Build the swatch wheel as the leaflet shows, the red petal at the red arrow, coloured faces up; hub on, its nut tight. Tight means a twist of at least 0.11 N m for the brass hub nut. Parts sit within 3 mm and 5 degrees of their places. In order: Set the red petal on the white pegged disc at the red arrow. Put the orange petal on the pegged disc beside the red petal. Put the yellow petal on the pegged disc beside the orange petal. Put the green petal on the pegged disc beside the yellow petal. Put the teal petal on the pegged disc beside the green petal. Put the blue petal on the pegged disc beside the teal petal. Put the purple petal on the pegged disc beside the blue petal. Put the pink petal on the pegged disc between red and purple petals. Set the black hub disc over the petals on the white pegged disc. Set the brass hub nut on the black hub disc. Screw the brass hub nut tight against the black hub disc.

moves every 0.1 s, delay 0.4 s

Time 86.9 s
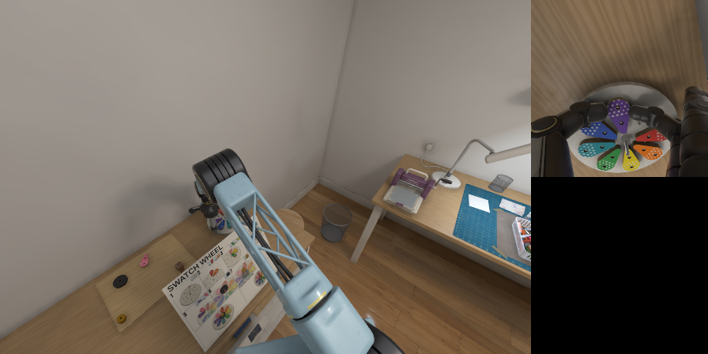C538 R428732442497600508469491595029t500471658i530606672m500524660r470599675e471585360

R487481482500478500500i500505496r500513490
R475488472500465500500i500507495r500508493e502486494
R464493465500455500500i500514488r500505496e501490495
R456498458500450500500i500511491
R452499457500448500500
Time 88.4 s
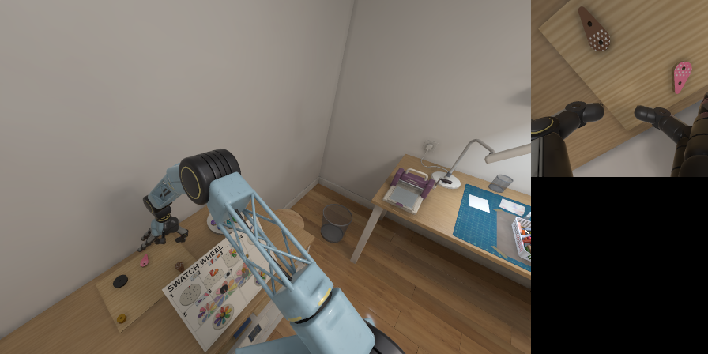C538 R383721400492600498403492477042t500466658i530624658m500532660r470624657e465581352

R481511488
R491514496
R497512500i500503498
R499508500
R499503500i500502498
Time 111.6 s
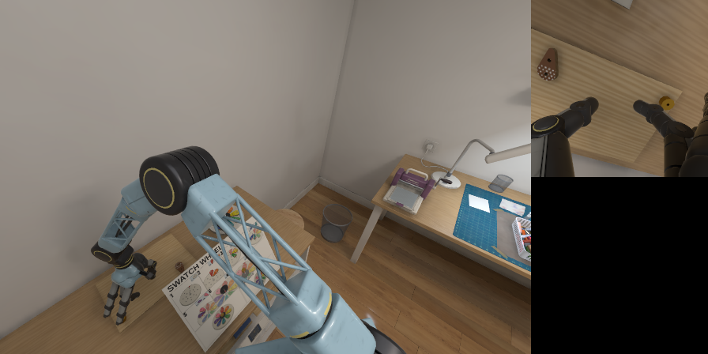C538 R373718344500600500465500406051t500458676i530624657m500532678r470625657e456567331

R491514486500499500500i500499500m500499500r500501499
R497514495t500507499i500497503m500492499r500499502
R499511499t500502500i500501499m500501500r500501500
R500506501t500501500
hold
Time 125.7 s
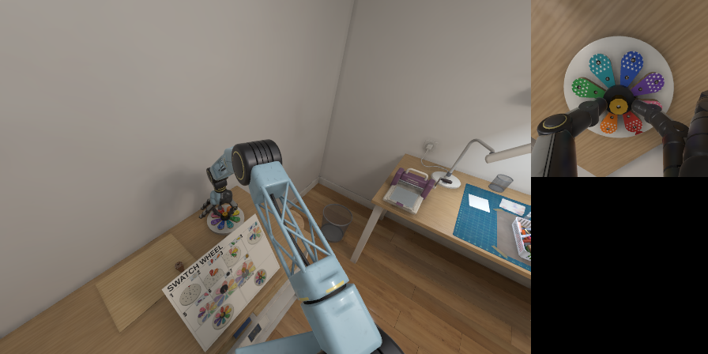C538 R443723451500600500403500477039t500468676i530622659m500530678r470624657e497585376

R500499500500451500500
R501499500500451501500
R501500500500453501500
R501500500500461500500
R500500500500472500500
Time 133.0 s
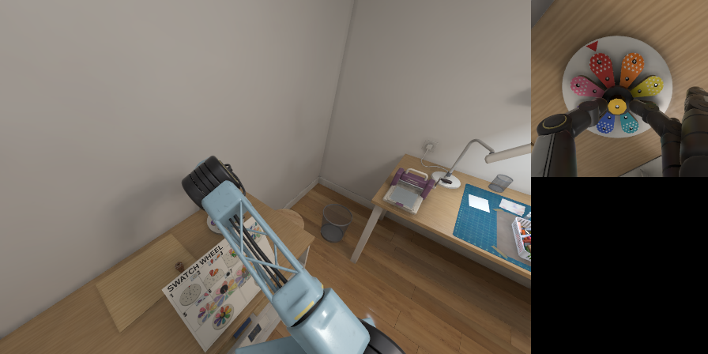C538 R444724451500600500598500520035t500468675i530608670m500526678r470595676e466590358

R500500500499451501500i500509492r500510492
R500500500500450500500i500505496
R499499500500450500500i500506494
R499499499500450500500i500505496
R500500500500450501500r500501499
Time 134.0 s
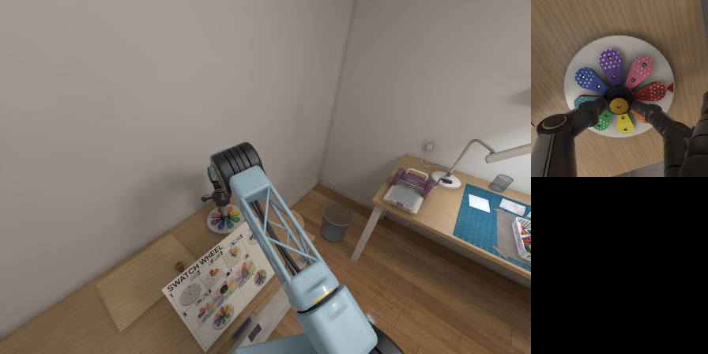C538 R443724451500600500460500592039t500468676i530624657m500530678r470624657e482584368

R501500500500448501500
R501500499500448501500
R500500499500449500500
R500500499500450500500
R500500499500450500500
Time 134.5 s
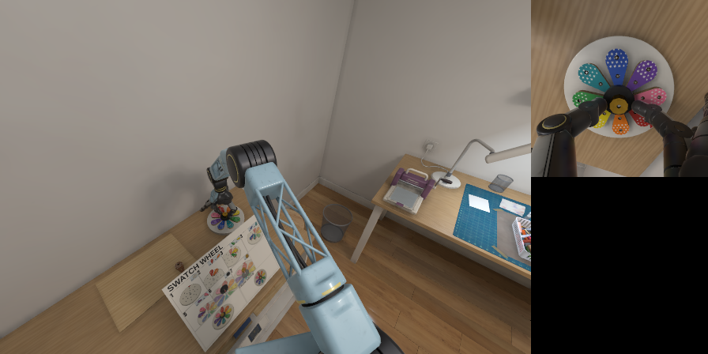C538 R443724451501600500403501523039t500468676i530625657m500530678r470625657e491584373

R501500500500450500500
R500500500500450500500
R500499500500451501500
R501499500500451501500
R501500500500454500500
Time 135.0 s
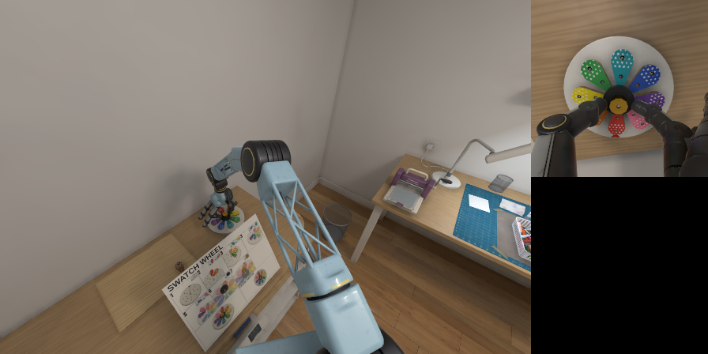C538 R443724451500600500428500431039t500468676i530625657m500530678r470625657e502586379

R500500499500461500500
R500500500500472500500
R500499500500486500500
R500500500
hold
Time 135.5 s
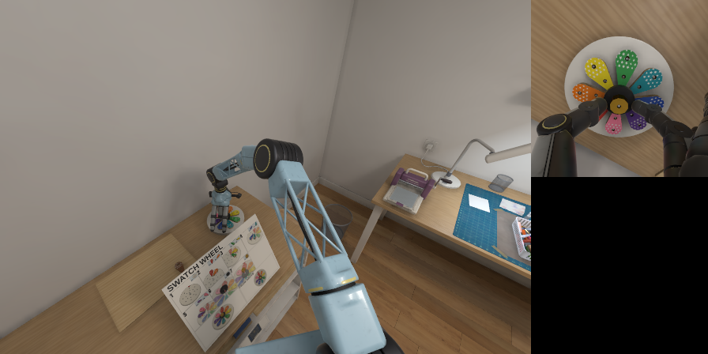C538 R443723451500600500498500400039t500468676i530625657m500530678r470625657e509588382

hold
hold
Rt500504500m500496500
R501500500m500493500
Rt500504500m500495500
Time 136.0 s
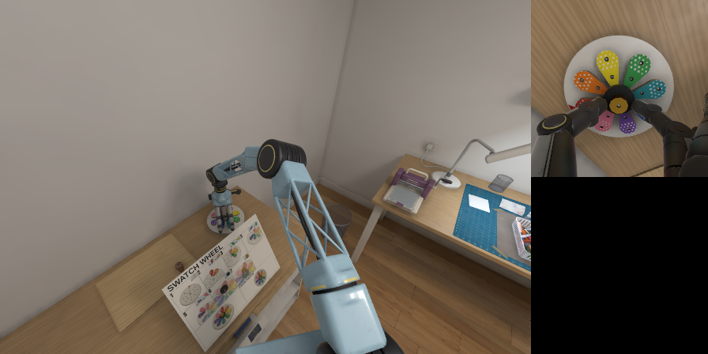C538 R443724451500600500523500403039t500468676i530625657m500530678r470625657e512590383

Rt500504500m500496500
R500500500t500504500m500496500
Rt500504500
Rt500501499i500499501r500499501
R500500500t500504498i500495504m500493497r500495505
Rt500508497i500493506m500488495r500493506
Ri500492506m500487495r500493506
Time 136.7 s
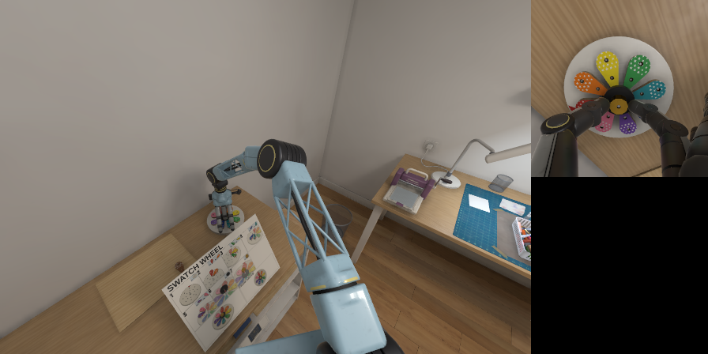C538 R444724451500600500523500403027t500473676i530625657m500523678r470625657e512590383

Rt500509498i500492506r500492506
Ri500492506r500492506
Ri500492505r500492506
Ri500492505r500492505
R500500500500509500500i500492505r500492505
R500500500500521500500i500492505r500494504
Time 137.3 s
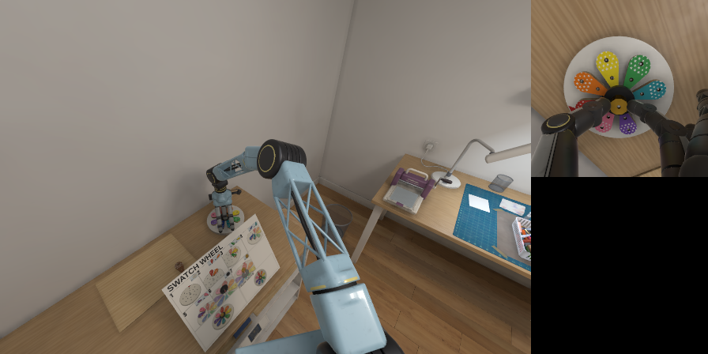C538 R444724451500600500523500403024t500474675i530615664m500521677r470616665e512590383

R500500500500534500500i500492504r500493504
R499500500500543500500i500492504r500495503
R499500500500549500500i500493504r500498501
R499500500500550500500i500495503m500487496r500498501
R500500500500550500500e479494491
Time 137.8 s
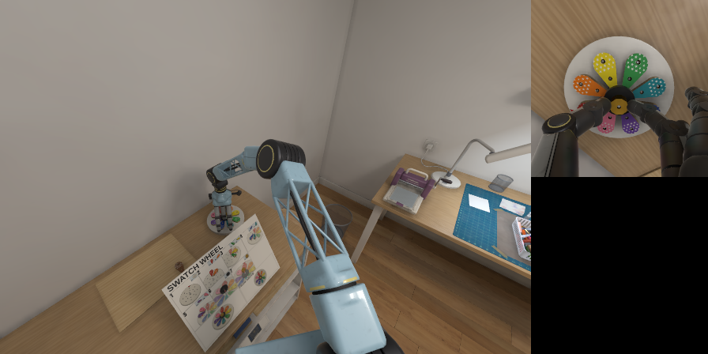C538 R444724451500600500510500400024t500475675i530605671m500522677r470605671e511589383

R500500500500550500500
R500500501500550500500
R500500501499550500500
R500500501499549500500
R500500501500550499500
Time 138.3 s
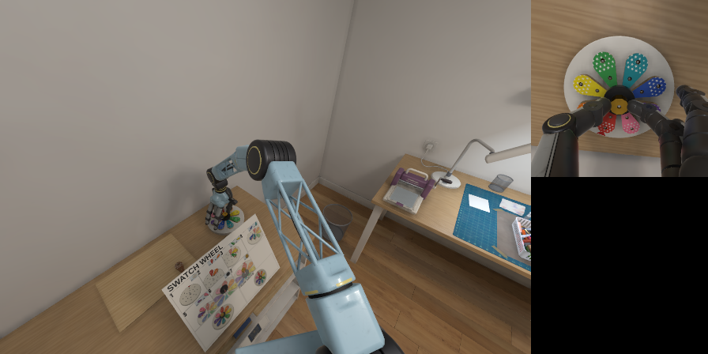C538 R443724451500600500433500426024t500475675i530595676m500522677r470600674e502586379

R500500501500551499500
R500500501500552499500
R501500501500552500500
R501500501500552500500
R501500501500552499500
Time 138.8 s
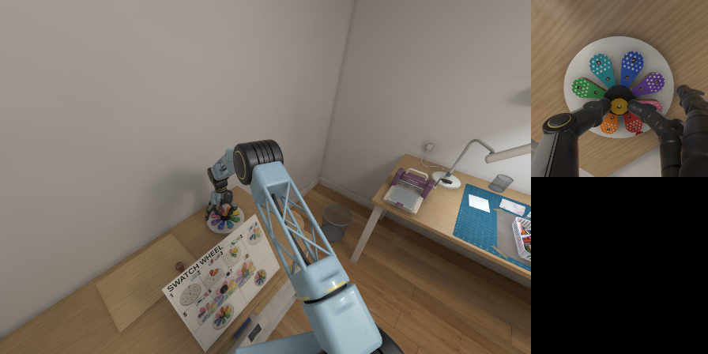C538 R443724451500600499400500505024t500475675i530595676m500522677r470600675e493584374

R501501501500552499500
R501501501500551499500
R502500500500550500500
R502501500500550500500
R502500500500550499500
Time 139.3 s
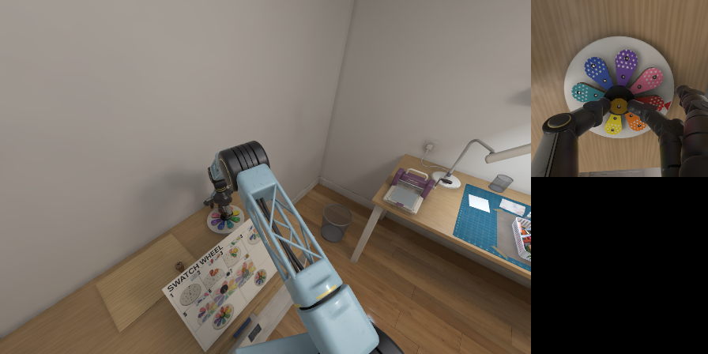C538 R443724451500600499444501583024t500475676i530595676m500521677r470600675e484584369

R502500500500550499500e479506487
R502501500500550499500
R502501499500550499500
R501501499500550500500
R501501499500550500500
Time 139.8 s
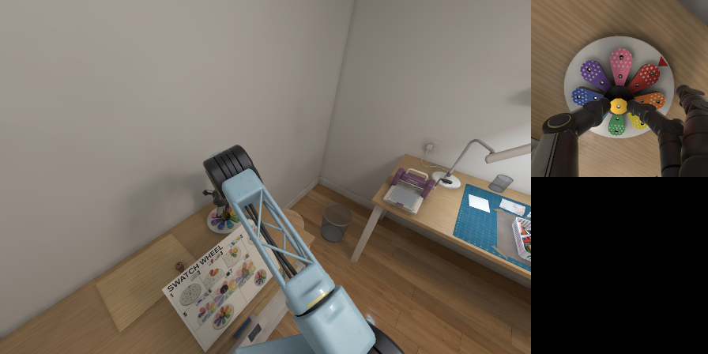C538 R443724451500600499530501595024t500474676i530595676m500521677r470600675e476586364

R501500499500549499500
R501500499500548499500
R501501499500547499500
R501501499500547500500
R501501500500547500500
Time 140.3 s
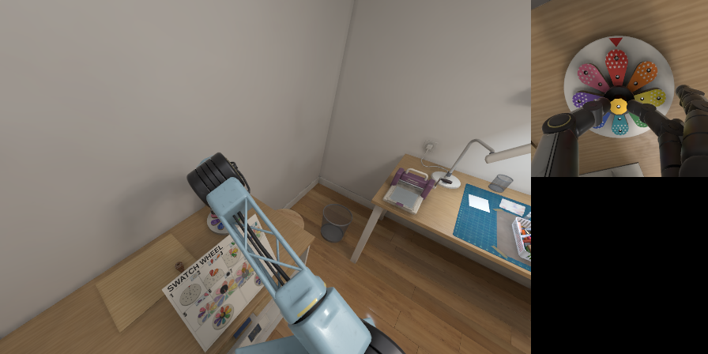C538 R443724451499600499596501529024t500474676i530595676m500521677r470600675e466590358

R500500499500541499500
R500500500500531499500
R500501500500517500500
R500500500500507500500
hold
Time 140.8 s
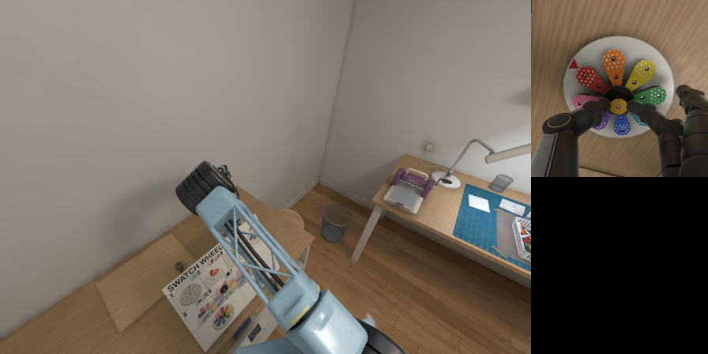C538 R443724451499600500589500455024t500474676i530595676m500521677r470600675e461593355

hold
R501500500500499500500t500507498m500491497r500499500
R501499500500497500500t500502499m500497499
R501499500500489500500t500499500m500501500r500501500e500499500
R501499500500479500500r500501500
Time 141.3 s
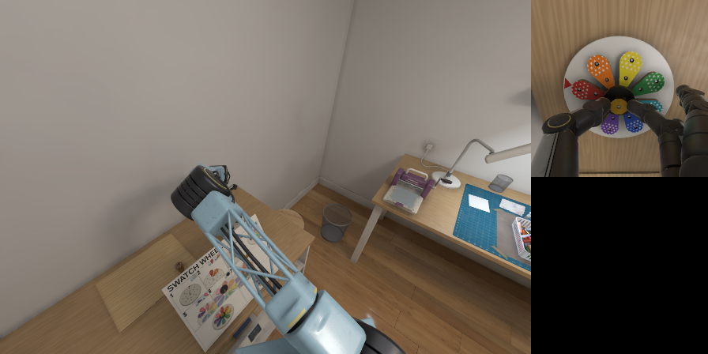C538 R443724451500600500572500430024t500474676i530595676m500521677r470600675e459595353

R500500500500466500500t500499500m500501500
R500500500500458500500m500501500
R500500500500453500500t500497500m500503500
R500499500500452501500t500495500i500510495m500507500r500508495
R500499500500451501500t500494500i500517491m500506500r500513492
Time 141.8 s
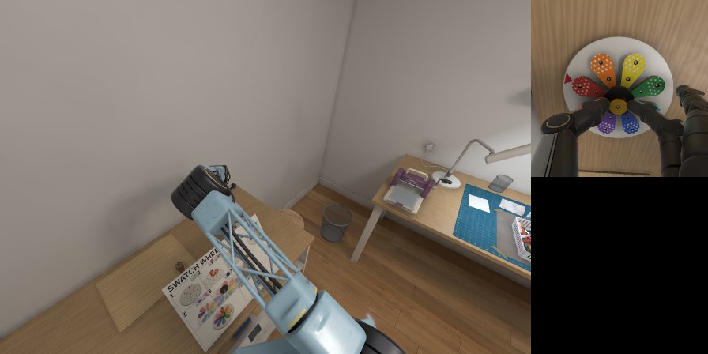C538 R444724451500600500581500442027t500472676i530595676m500522678r470600674e459595353

R501499501500451500500t500497500i500517490r500514491
R500500500500451500500i500516489r500513490e513494508
R499499501500451500500t500501500i500514490r500511491
R500499500500451500500i500511491r500510492
R500499500500451501500i500507494r500507494
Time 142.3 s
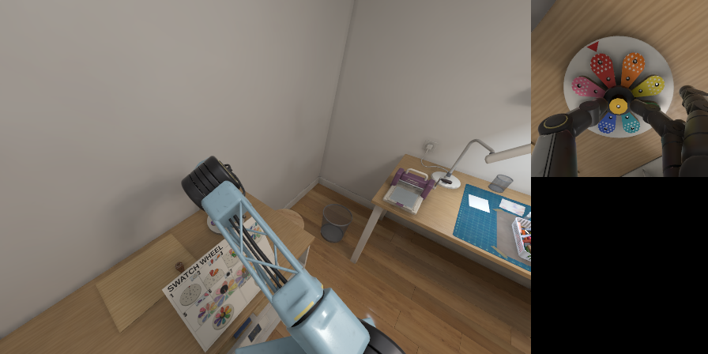C538 R443724451500600500596500527038t500467676i530606671m500529678r470609669e467589359

R500500500499451501500
R500500500499450500500r500501499
R500500500500450500500i500501499
R500499499500449501500
R500499500500449501500e515497509
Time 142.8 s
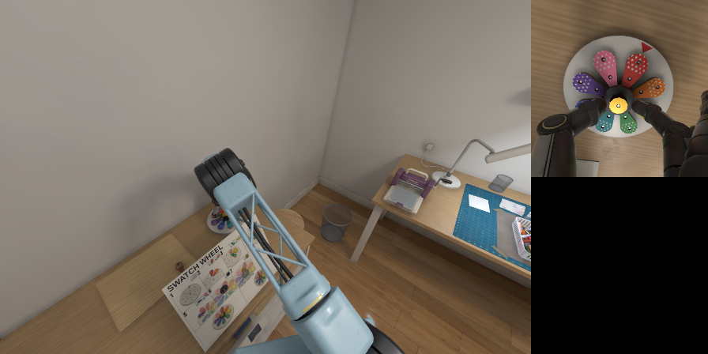C538 R443724451500600500549500587039t500467676i530622659m500529678r470623658e473586362

R500500500500449500500
R499501500500449500500
R500500500500449500500
R501499500500449500500
R500499499500449500500
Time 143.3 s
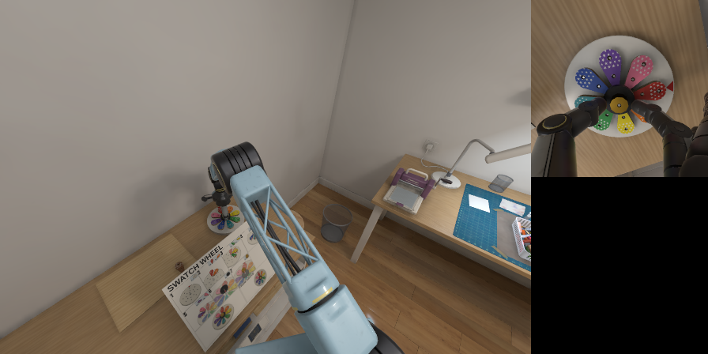C538 R443723451500600500462500592039t500467676i530624657m500529678r470624657e482584368

R500500499500449501500
R500500500499454501500
R500500500500462500500
R500500500500475500500
R500500499500488500500
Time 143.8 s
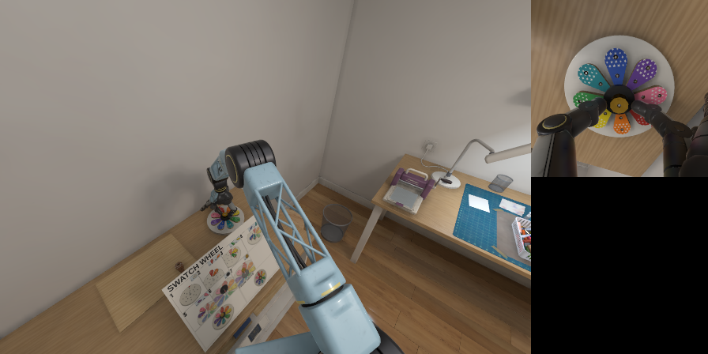C538 R443724451501600500403501526039t500467676i530624657m500529678r470624657e491584372

hold
hold
hold
hold
R501500500t500504500m500498501
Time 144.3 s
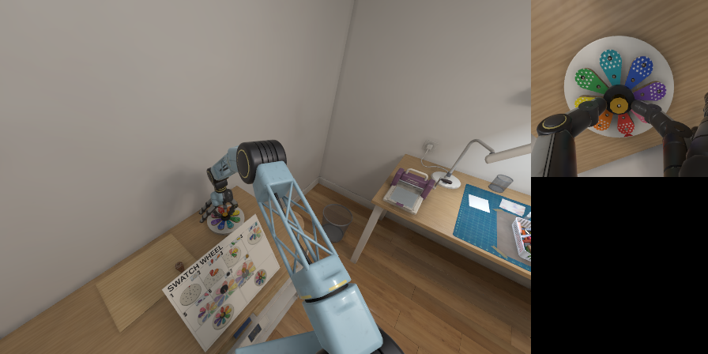C538 R443724451500600500405500469039t500467676i530624657m500529678r470624657e497585376

Rt500505500m500496501
R501500500t500505500m500496500
Rt500505500m500494500
Rt500505500m500494500
R500500500500502500500t500502499m500497499
R500500500500510500500t500507498i500497503m500488496r500496503
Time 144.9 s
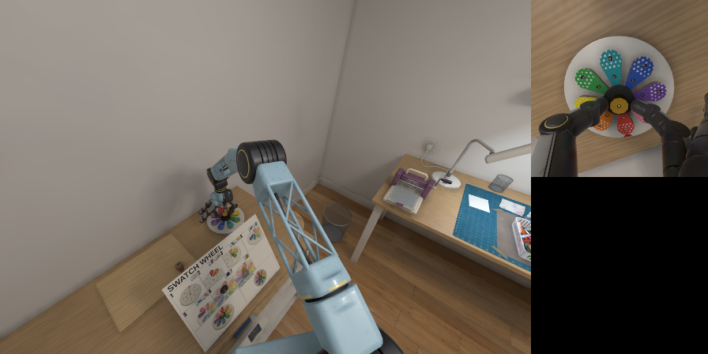C538 R443724451500600500405500469033t500471676i530624657m500527679r470624657e497585376

R500500500500521500500t500514495i500494505m500479491r500493506
R500500500500535500500t500517494i500493506m500474489r500493506
R500500500500546500500i500492506r500492506
R500500501500552500500t500517494i500492506r500492506
R500500501500553500500i500492506m500475490r500492506
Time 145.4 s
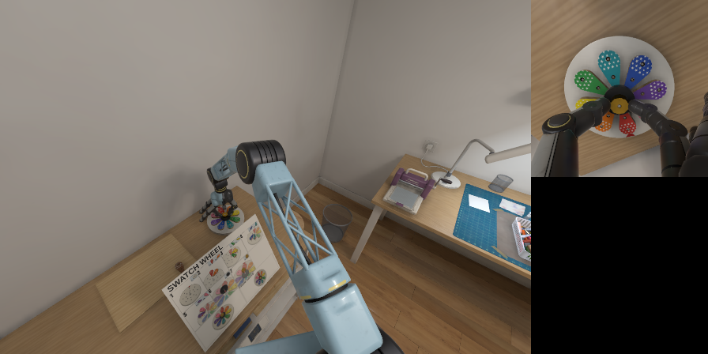C538 R443724451500600500401500483025t500474676i530622659m500523678r470621660e495585375

R500500501500552499500i500492505r500492505
R501500501500552499500i500492505r500492505
R501500501500552500500i500492505r500492505
R501500501500552500500i500492505r500492505
R501500501500551500500i500492505r500493504
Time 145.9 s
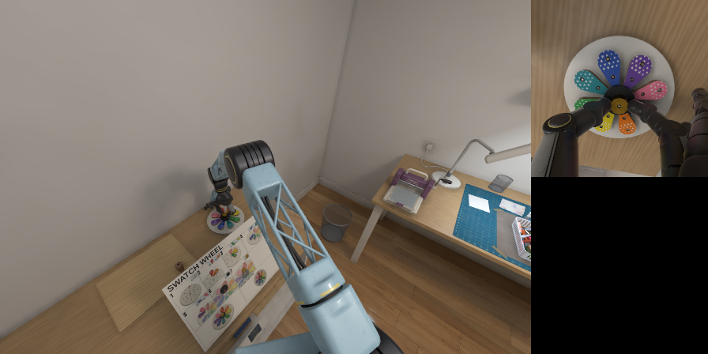C538 R443724451500600500418500558024t500475675i530612667m500522677r470611668e489584372

R501500501500550499500i500492504r500496502e479505488
R501500501500550499500
R501500500500550499500r500498500
R501500500500550500500
R502500500500549500500i500498500r500497501
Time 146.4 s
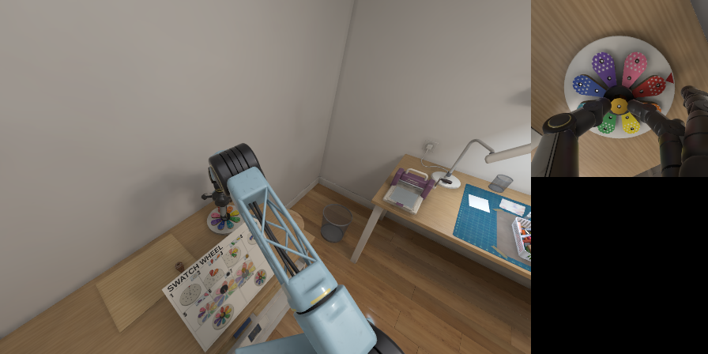C538 R443724451500600499505501600024t500475676i530599675m500522677r470599675e478586365

R501500500500543499500
R501500500500534499500
R501500501500520499500
R501500500500508500500
hold
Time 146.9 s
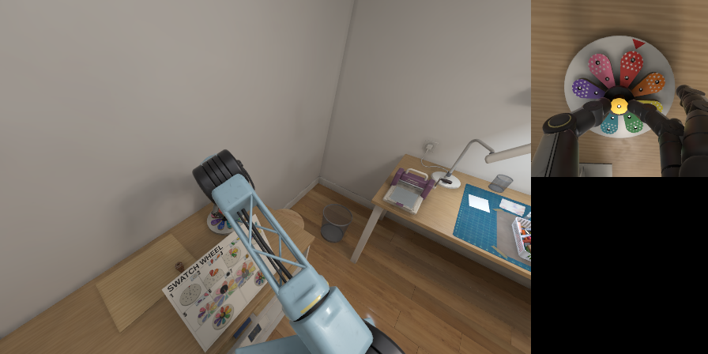C538 R443724451500600499574501567024t500475676i530595676m500522677r470596675e471588361

hold
R501500500500508500500
R501500500500516500500
R501500500500526500500
R501500500500532499500
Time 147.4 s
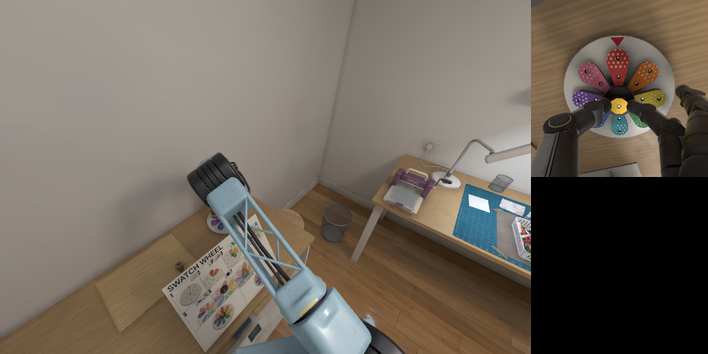C538 R443724451500600499588500547023t500475676i530594676m500521677r470595676e468589359

R501500500500530499500
R501500500500523500500
R501500500500513500500
hold
hold
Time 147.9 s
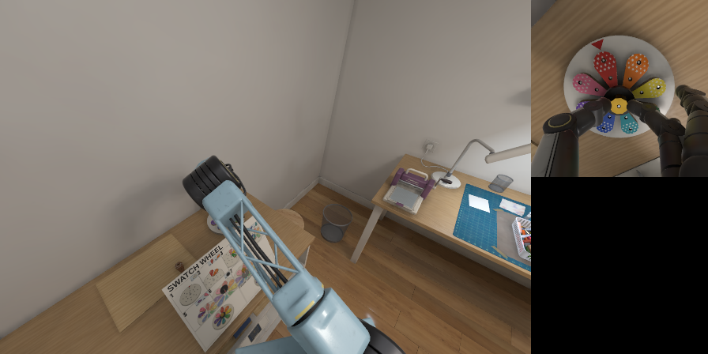C538 R443724451500600499600500507023t500475676i530594676m500521677r470595676e465591357

Rt500513495m500482493r500499500
R502499501t500504498m500494498r500499500
R501497501t500499500m500501500r500501500
R501495500r500501500
R501493500500499500500m500501500
R501491500500497500500t500500499m500501500
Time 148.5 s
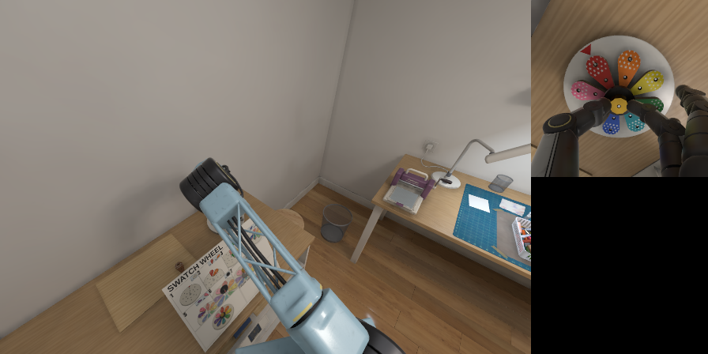C538 R443724451500600499600500496024t500474676i530594676m500521677r470594676e464591357

R500486500500493500500t500497500i500504498m500504500r500503498
R499479500500490500500t500494500i500512494m500507500r500512494
R500470499502486501500t500490500i500516491m500510500r500519489e504477492
R501465499505483502500t500488500i500520488m500512500r500519488e506468488
R501461498510481504500t500489500m500512500r500515489e510455482
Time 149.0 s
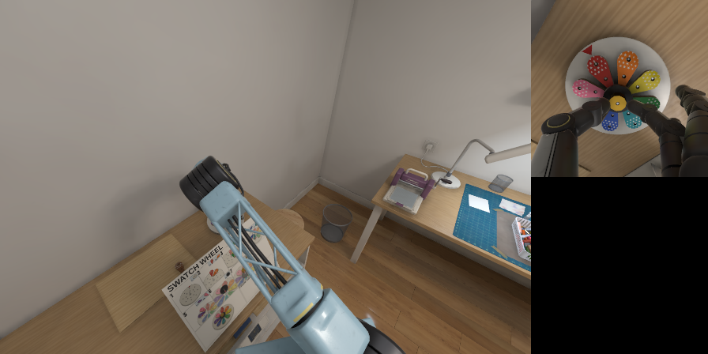C538 R444721451500600500600500499027t500473676i530594676m500523678r470596676e464590356

R501461498514482506500i500514490r500511491e514448478
R501463497519483507500i500509493r500508494e517445474
R501466497522484508500i500506496r500505496e526445477
R501470496523486507500i500503498e536450484
R502474498521489506500i500501499e545457494
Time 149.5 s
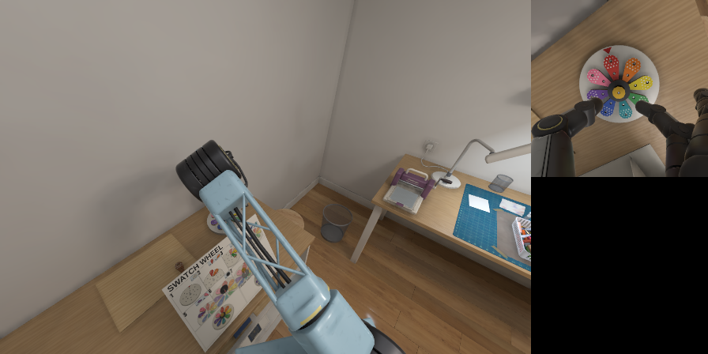C538 R444705451495599509596502527054t500460676i530616663m500538678r470618662e468575351

R502481498516492505500r500503498e542469502
R501487499511495503500i500502498e533480505
R500493499506497502500r500503497e520490504
Rr500501499e510497502
Ri500505496
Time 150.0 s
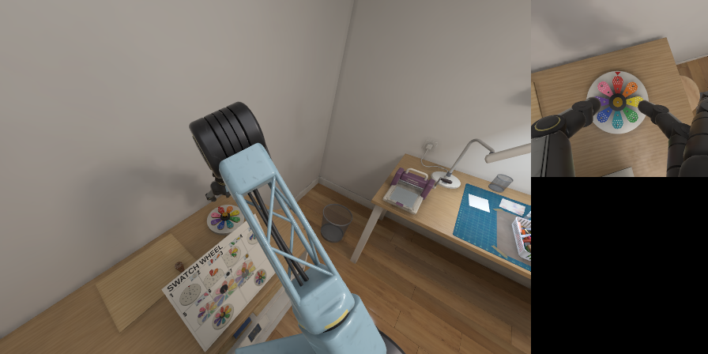C538 R444689451478589540586499550059t500458676i530622659m500540678r470621660e482550343

hold
Ri500502498
hold
hold
hold
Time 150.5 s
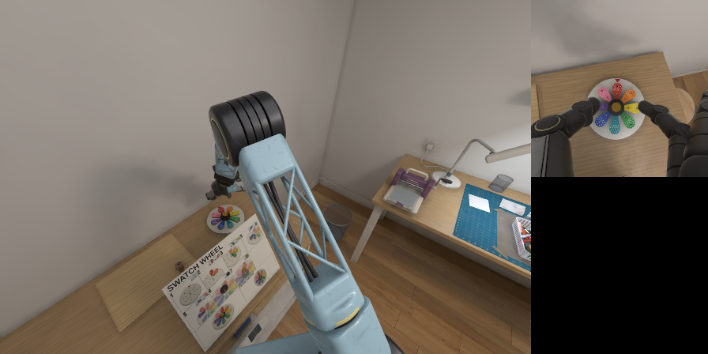C538 R444686451474585546584497554059t500458676i530624658m500540678r470625657e492544344

hold
hold
hold
hold
hold
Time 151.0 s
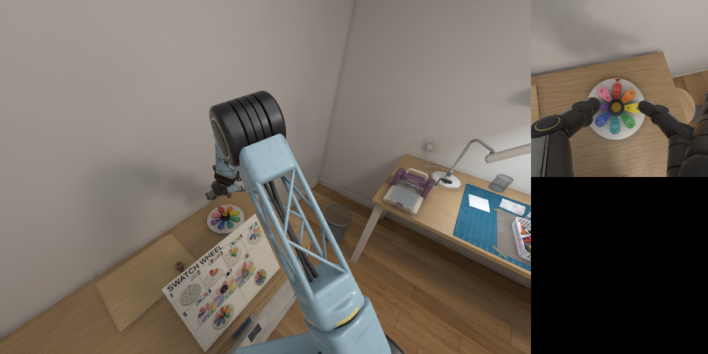C538 R444686451474585546584497553059t500458676i530625657m500540678r470625657e492544344

hold
hold
hold
hold
hold
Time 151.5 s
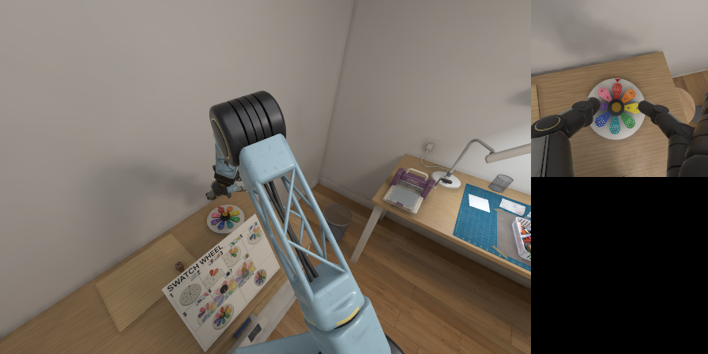C538 R444686451474585546584497553059t500458676i530625657m500540678r470625657e492544344

done
